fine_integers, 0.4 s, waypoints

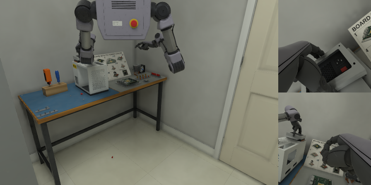R 418 -141 1110, 13 60 -79, 75 46 47, 0, tips 33 78 95, 26 110 121, 5 40 64, -11 38 58, -27 36 55. L 580 380 1048, 1 -1 -100, -81 -58 0, 87, tips 15 3 124, 25 -99 126, 5 -98 125, -12 -43 56, -28 -40 50. Base. Camera -1078 14 1353, 92 -9 -38, -9 -100 1
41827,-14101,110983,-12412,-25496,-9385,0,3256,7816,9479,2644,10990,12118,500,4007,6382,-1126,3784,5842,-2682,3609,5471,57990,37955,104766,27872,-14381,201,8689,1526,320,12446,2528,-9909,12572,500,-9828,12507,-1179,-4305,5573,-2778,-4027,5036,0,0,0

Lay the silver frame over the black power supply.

41821,-14057,110936,-12415,-25497,-9380,0,3284,7823,9476,2600,10997,12114,500,4017,6398,-1109,3788,5833,-2662,3543,5535,58006,37974,104078,27949,-14202,284,7221,1588,-1715,12643,2434,-8918,12747,500,-8666,12500,-1158,-4218,5567,-2733,-3942,5123,6,-8,0
